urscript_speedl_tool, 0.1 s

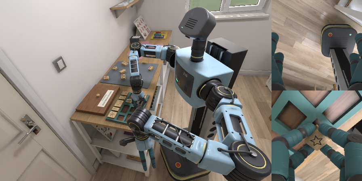R -64 722 697, 0 100 0, 90 0 43, 4, tips 19 -10 131, 19 10 130, -19 12 130, -19 -11 130. L -33 596 295, 0 100 0, -22 0 98, 112, tips 19 66 131, 19 -66 131, -19 -66 131, -19 66 131. Base. Camera 777, -8 64 77, 99 12 0

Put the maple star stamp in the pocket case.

speedl(in_tool([0.000, 0.000, 0.000, 0.00, 0.00, 0.00]), a=5) # right
rq_move(254) # right
set_thumb([0.000, 0.000, 0.000]) # right
set_index([0.000, 0.000, 0.000]) # right
set_middle([0.000, 0.000, 0.000]) # right
set_ring([0.000, 0.000, 0.000]) # right
speedl(in_tool([0.000, 0.000, 0.000, 0.00, 0.00, 0.00]), a=5) # left
rq_move(0) # left
set_thumb([0.000, 0.000, 0.000]) # left
set_index([0.000, 0.000, 0.000]) # left
set_middle([0.000, 0.000, 0.000]) # left
set_ring([0.000, 0.000, 0.000]) # left
set_base([0.000, 0.000, 0.00])
